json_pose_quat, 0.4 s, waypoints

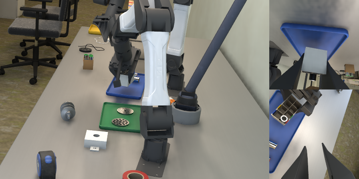R 324 -223 169, 15 51 -84, 62 62 49, 34. L 239 -135 57, -7 -65 -75, 99 -10 -1, 41. Camera -19 1354 565, 13 -93 -34, -98 -18 11
{"right": {"position": [0.324, -0.223, 0.169], "rotation": [0.019, -0.338, -0.899, -0.278], "gripper": 0.034}, "left": {"position": [0.239, -0.135, 0.057], "rotation": [0.233, 0.694, 0.628, -0.262], "gripper": 0.041}}

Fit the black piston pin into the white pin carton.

{"right": {"rotation": [0.020, -0.338, -0.899, -0.278]}, "left": {"position": [0.243, -0.142, 0.048], "rotation": [0.240, 0.695, 0.626, -0.260], "gripper": 0.038}}
